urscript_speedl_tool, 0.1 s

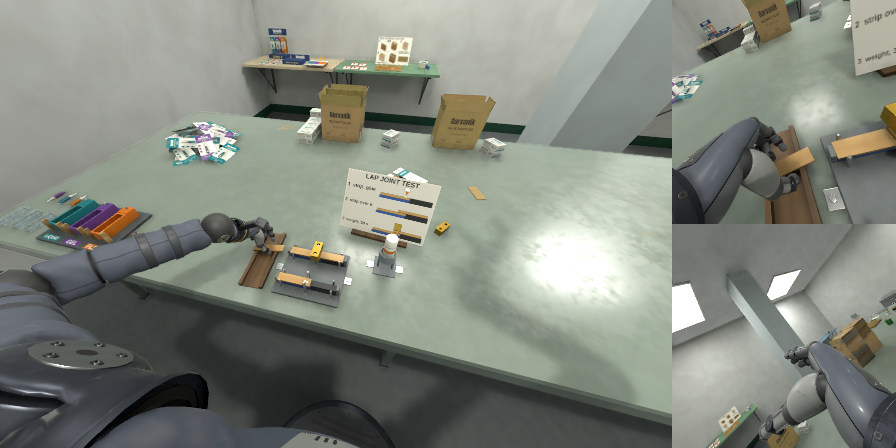R 411 -106 303, -3 2 100, 93 -37 4, 96, tips 15 -12 123, 21 106 124, 4 106 125, -13 107 122, -28 104 102. L -218 575 475, 26 97 -2, -4 -1 -100, 23, tips 15 -20 124, 15 -73 125, 6 -43 74, -10 -40 66, -21 -39 59. Base. Head 17 45. Camera 610, 0 71 70, 100 0 0

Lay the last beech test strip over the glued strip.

speedl(in_tool([0.000, 0.000, 0.000, 0.00, 0.00, 0.00]), a=5) # right
rq_move(0) # right
set_thumb([0.000, 0.000, 0.000]) # right
set_index([0.000, 0.000, 0.000]) # right
set_middle([0.000, 0.000, 0.000]) # right
set_ring([0.000, 0.000, 0.000]) # right
set_little([0.000, 0.000, 0.000]) # right
speedl(in_tool([-0.004, -0.003, 0.030, 0.04, 0.00, 0.01]), a=5) # left
rq_move(203) # left
set_thumb([0.000, 0.000, 0.000]) # left
set_index([0.000, 0.000, 0.000]) # left
set_middle([0.000, 0.000, 0.000]) # left
set_ring([0.000, 0.000, 0.000]) # left
set_little([0.000, 0.000, 0.000]) # left
set_base([0.000, 0.000, 0.00])
set_head([0.00, 0.00])
